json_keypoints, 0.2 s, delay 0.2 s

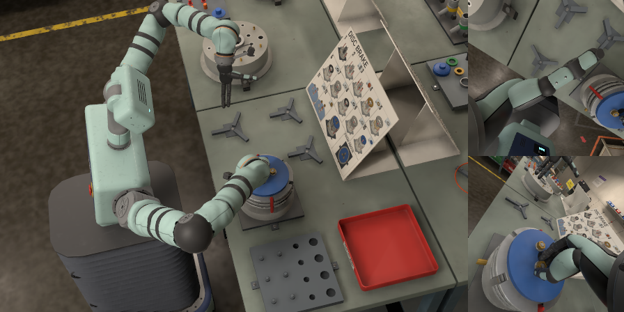R 454 -151 1029, 0 0 -100, 53 85 0, 13, tips 13 26 104, 18 51 105, 4 52 105. L 419 112 1112, -21 -89 -41, 9 -44 89, 71, tips 101 -4 42, 19 -89 104, 4 -85 108. Base. Camera 246 -1158 2545, 8 59 -80, 97 -23 -7
{"right": {"points": [454.6, -150.2, 1149.1, 445.7, -164.9, 1029.2, 463.2, -136.5, 1029.1], "thumb": [13.0, 25.6, 104.5], "index": [18.1, 50.9, 105.1], "middle": [3.7, 52.1, 104.6]}, "left": {"points": [443.8, 218.3, 1161.9, 423.0, 91.9, 1152.9, 415.0, 131.9, 1071.4], "thumb": [100.8, -3.6, 42.3], "index": [19.2, -89.4, 104.0], "middle": [3.9, -85.4, 107.8]}, "base": [0.0, 0.0, 0.000]}

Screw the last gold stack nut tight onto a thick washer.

{"right": {"points": [454.9, -153.6, 1148.5, 460.9, -176.2, 1028.6, 448.7, -131.6, 1028.5], "thumb": [13.0, 20.3, 104.4], "index": [18.1, 59.3, 105.3], "middle": [3.7, 59.9, 105.5]}, "left": {"points": [444.1, 217.5, 1161.8, 423.2, 91.1, 1153.0, 415.1, 131.3, 1071.2], "thumb": [101.0, -3.7, 42.1], "index": [19.1, -89.9, 104.0], "middle": [3.8, -86.2, 107.1]}, "base": [-0.1, 0.0, 0.000]}
